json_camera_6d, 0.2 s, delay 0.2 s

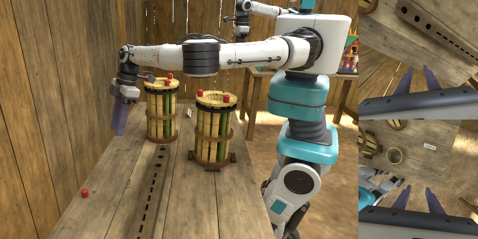R 310 -323 1359, -2 91 42, -4 -42 91, 50. L -216 34 891, -25 92 30, 55 39 -74, 40. Base. Camera 608, 2 -91 -41
{"right": {"position": [0.310, -0.323, 1.359], "rotation": [-0.999, -0.003, -0.040, -0.036, -0.416, 0.909], "gripper": 0.050}, "left": {"position": [-0.216, 0.034, 0.891], "rotation": [0.799, 0.023, 0.601, 0.546, 0.391, -0.741], "gripper": 0.040}, "base": [0.000, 0.000, 0.000]}

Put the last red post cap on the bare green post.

{"right": {"position": [0.310, -0.323, 1.359], "rotation": [-0.999, -0.002, -0.040, -0.035, -0.416, 0.909], "gripper": 0.050}, "left": {"position": [-0.274, 0.119, 0.869], "rotation": [0.847, 0.219, 0.485, 0.366, 0.420, -0.830], "gripper": 0.040}, "base": [0.000, 0.000, 0.000]}
